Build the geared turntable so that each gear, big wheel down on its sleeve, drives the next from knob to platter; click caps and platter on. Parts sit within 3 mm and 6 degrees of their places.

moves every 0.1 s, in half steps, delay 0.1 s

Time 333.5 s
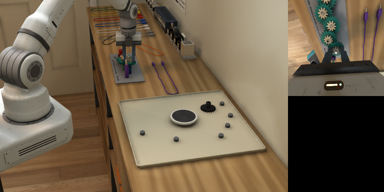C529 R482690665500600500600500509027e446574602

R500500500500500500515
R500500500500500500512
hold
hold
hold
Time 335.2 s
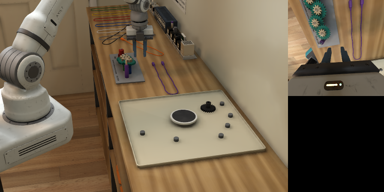C529 R496678651500600500600500509030e451565591

R584502418498498499500
R583506420498498499500
R583508420500496500500
R583510420
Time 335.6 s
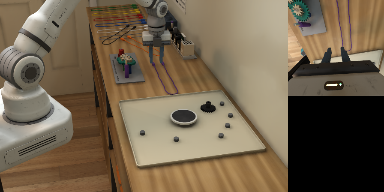C529 R513679635500600500599500511030e460565583

R583512420499498497500
R582514419499498497500
R583516420498496499500
R583518420
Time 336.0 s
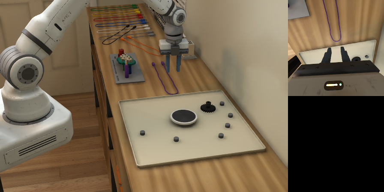C529 R530681618500600500599500513030e469568575

R583522422500498500500
R580526423501498498500
R578528422
R574532427
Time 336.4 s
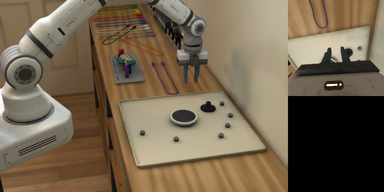C529 R547685602499600500599501515030e479574568

R565536438500498500500
R544534458
R525528478
R508514490
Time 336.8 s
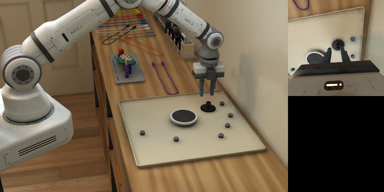C529 R560692590499600500599501516030e488583562

hold
hold
hold
hold
R500500500
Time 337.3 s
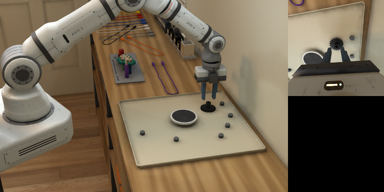C529 R561694589500600500599500516030e489584561

R500506500
R502520501
R504532502
R503542503
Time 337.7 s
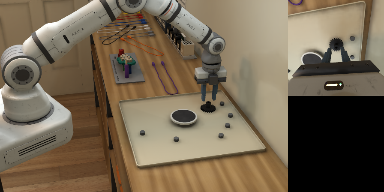C529 R561697589500600500599500516030e490585562

R501536503
R500526500
R501512498
hold
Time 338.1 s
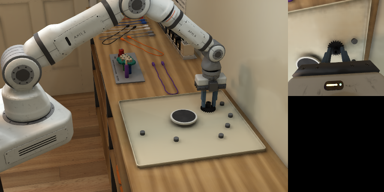C529 R562703589499600500599500516030e492590563

R500502500
R500500500498500499480
hold
hold
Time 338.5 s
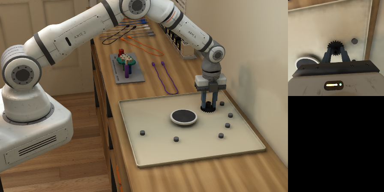C529 R562704589500600500599500516030e492591563

hold
hold
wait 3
R495482502
R487464510
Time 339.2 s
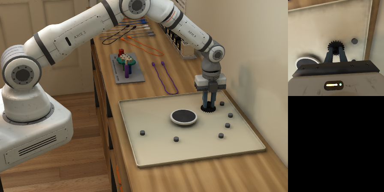C529 R562704589500600500599500516019e492590563

R464444528
R441440547
R424442562500502500500
R415452568
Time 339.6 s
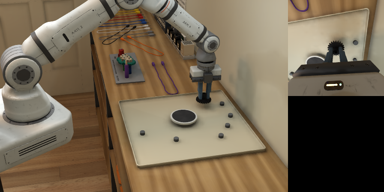C529 R557696593500600500599500516019e486582565

R412458570502502501500
R412462571502502501500
R410466571
R409470572499502502500
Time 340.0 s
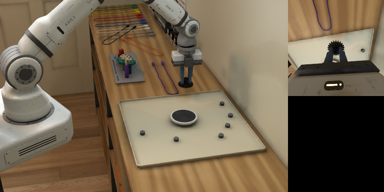C529 R538685608501600500599499515019e474570571

R409474572499504502500
R409476572
R409478572
R409480572502502501500
